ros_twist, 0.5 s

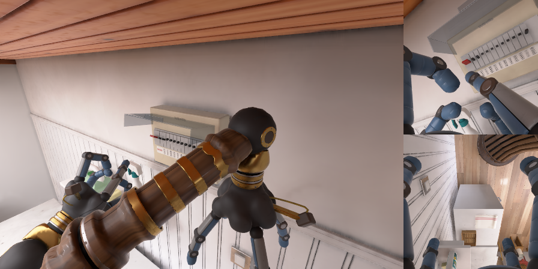R 409 -155 1599, 0 0 -100, 0 100 0, 195, tips 0 -110 179, 109 0 179, 0 109 179, -109 0 179. L 662 130 1703, 72 -60 35, -69 -69 24, 15, tips 0 0 179, 34 0 132, 0 -35 133, -34 0 132. Camera 128 -12 1983, 92 -18 -34, -19 -98 0

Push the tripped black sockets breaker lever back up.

right_twist: {linear: {x: 0.001, y: -0.001, z: 0.000}, angular: {x: 0.00, y: 0.00, z: 0.00}}
right_gripper: {position: 0.195}
right_thumb: {thumb_x: 0.000, thumb_y: 0.000, thumb_z: 0.000}
right_index: {index_x: 0.000, index_y: 0.000, index_z: 0.000}
right_middle: {middle_x: 0.000, middle_y: 0.000, middle_z: 0.000}
right_ring: {ring_x: 0.000, ring_y: 0.000, ring_z: 0.000}
left_twist: {linear: {x: -0.044, y: 0.037, z: -0.003}, angular: {x: 0.00, y: 0.00, z: 0.00}}
left_gripper: {position: 0.015}
left_thumb: {thumb_x: 0.000, thumb_y: 0.000, thumb_z: 0.000}
left_index: {index_x: 0.000, index_y: 0.000, index_z: 0.000}
left_middle: {middle_x: 0.000, middle_y: 0.000, middle_z: 0.000}
left_ring: {ring_x: 0.000, ring_y: 0.000, ring_z: 0.000}
